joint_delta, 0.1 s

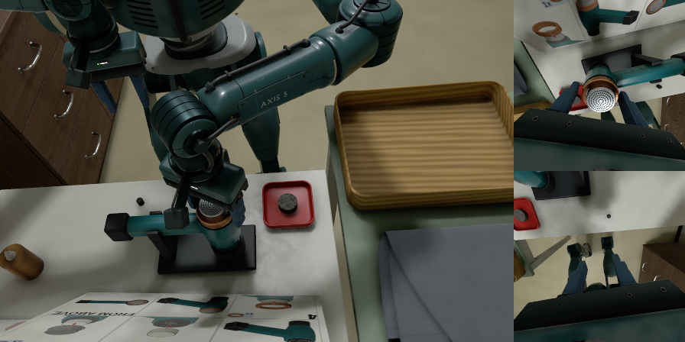R joints 130 37 -105 129 -59 80 -95, 296 -106 228, 0 -1 -100, 0 -100 1, 46. L joints 93 13 -85 77 92 -96 -151, 499 15 161, 0 0 -100, -59 -81 0, 71. Torso joints 345. Base. Camera 812 80 710, -56 1 -83, 16 98 -9

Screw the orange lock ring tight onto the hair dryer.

L500499500500500500496505 B500500500
